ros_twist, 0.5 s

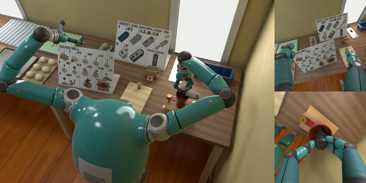R 413 -264 234, -3 -8 -100, 63 -77 4, 25, tips 0 -20 145, 12 21 146, -12 22 147. L 342 366 512, 79 -7 -61, -22 -96 -18, 126, tips 0 75 145, 12 -74 147, -12 -74 147. Base. Camera -520 -388 1338, 58 26 -77, 36 -93 -4

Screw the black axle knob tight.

right_twist: {linear: {x: 0.000, y: 0.001, z: 0.000}, angular: {x: -0.01, y: 0.00, z: -0.15}}
right_gripper: {position: 0.010}
right_thumb: {thumb_x: 0.000, thumb_y: 0.000, thumb_z: 0.000}
right_index: {index_x: 0.000, index_y: 0.000, index_z: 0.000}
right_middle: {middle_x: 0.000, middle_y: 0.000, middle_z: 0.000}
left_twist: {linear: {x: 0.000, y: 0.000, z: 0.000}, angular: {x: 0.00, y: 0.00, z: 0.00}}
left_gripper: {position: 0.126}
left_thumb: {thumb_x: 0.000, thumb_y: 0.000, thumb_z: 0.000}
left_index: {index_x: 0.000, index_y: 0.000, index_z: 0.000}
left_middle: {middle_x: 0.000, middle_y: 0.000, middle_z: 0.000}
cmd_vel: {linear: {x: 0.000, y: 0.000}, angular: {z: 0.000}}
